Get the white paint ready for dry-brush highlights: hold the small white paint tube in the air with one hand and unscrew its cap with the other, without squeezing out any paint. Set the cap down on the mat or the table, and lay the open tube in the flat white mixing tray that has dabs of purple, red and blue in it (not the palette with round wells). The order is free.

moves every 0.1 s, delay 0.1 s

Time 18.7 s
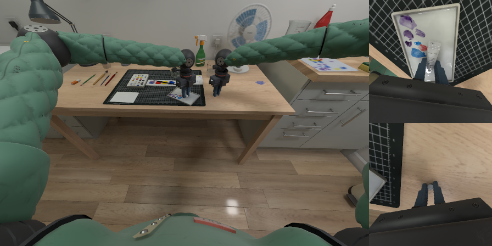C548 R548617415500600500589500546015e637518336 L500616409500600500579500562021e388532357

hold
R499499499500501500513 L500498499501500500513
hold
L499499499500500500500
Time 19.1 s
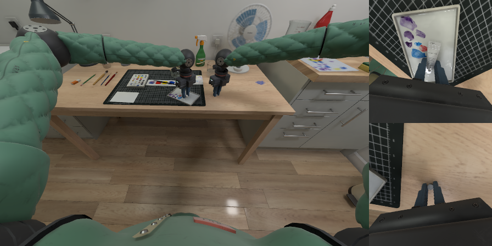C548 R548617415500600500589500545015e637518336 L500616409500600500579500562021e388532356

L499499499
hold
R499489499 L499490499
R499477499 L499477499
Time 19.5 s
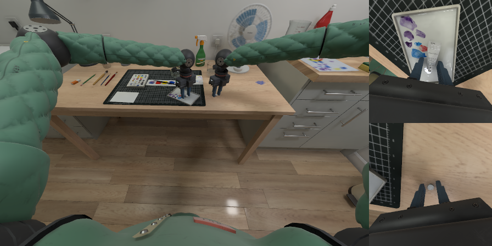C548 R548617415500600500589500545028e637518336 L500616409500600500579500562034e388532356

R499464499 L499464499
R500457499e497486497 L499458498e503484498
R499460499e496487498 L500460499e504484498
R499469499e495492500 L499469499e504491500
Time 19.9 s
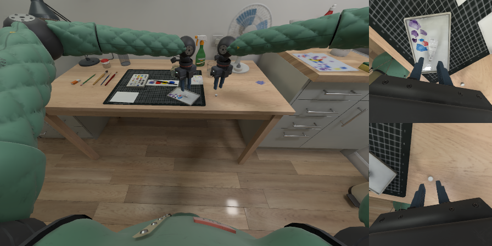C548 R548602415500600500589500545028e639512333 L500601409500600500579500562034e387526355

R499483500 L499483500e504498501
R499492500 L499493500
hold
hold
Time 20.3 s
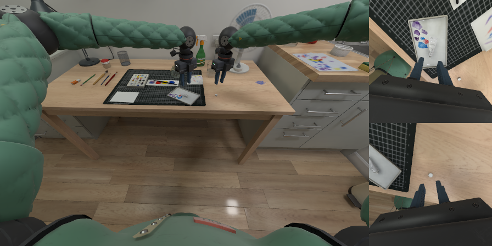C548 R548596415500600500589500545028e639509332 L500595409500600500579500562034e387522354

hold
hold
hold
R498498500
hold
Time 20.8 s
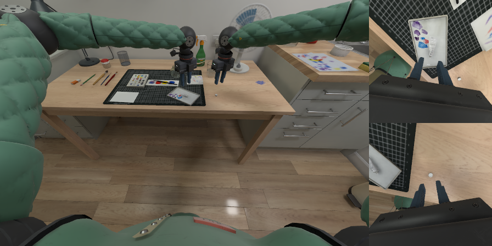C548 R548596415500600500589500545028e639509332 L500594409500600500579500562034e387522354

hold
hold
hold
hold
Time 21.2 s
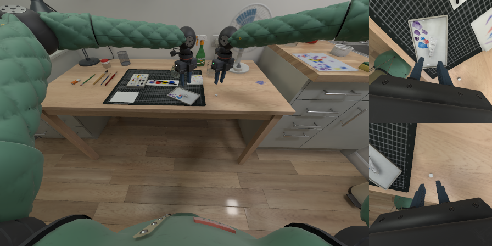C548 R547595415500600500589500545028e638509332 L500594409500600500579500562034e387522354

hold
hold
hold
hold
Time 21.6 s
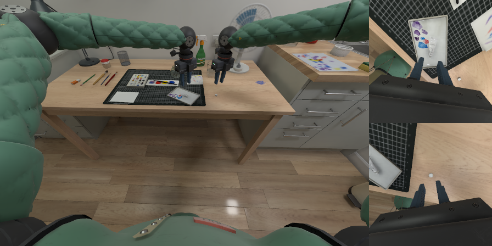C548 R547595415500600500589500545028e638509332 L500594409500600500579500562034e387522354

done
